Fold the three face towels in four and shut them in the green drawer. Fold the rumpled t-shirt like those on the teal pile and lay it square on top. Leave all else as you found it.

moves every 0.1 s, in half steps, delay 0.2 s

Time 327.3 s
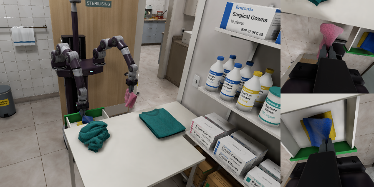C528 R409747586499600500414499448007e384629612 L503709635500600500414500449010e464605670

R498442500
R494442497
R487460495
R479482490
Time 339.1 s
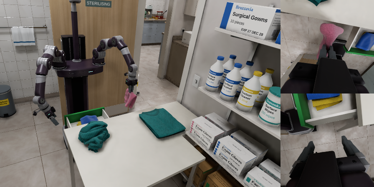C528 R361747561532593519552500415094e340637591 L503708635500600500414500449010e464605670

R503486505
hold
R498498500500500500500
hold
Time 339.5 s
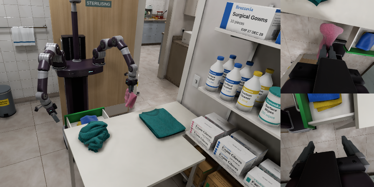C528 R362743562529594518552500415094e341633593 L503708635500600500414500449010e464605670

R500498502
L494498501
L473498491
L450498483
L428500474
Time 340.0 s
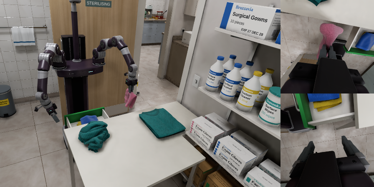C528 R362743562529594518552500415094e341633593 L502708635500600500414500448010e462605670

L412500469
L406500468
L409498467
L409500465
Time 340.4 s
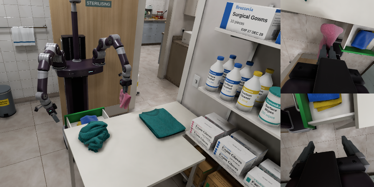C528 R362743562529594518552500415094e341633593 L488709630501600500414501448010e456602667

L411500465
L411500463
L414500461
L418502458
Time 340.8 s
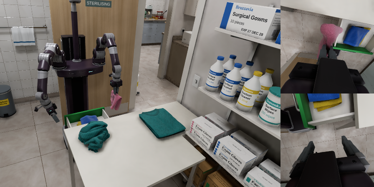C528 R362743562529594518552500415094e341633593 L469709622501600500414501448010e445600662

L421506457
L421510455
L419512452
L419516452
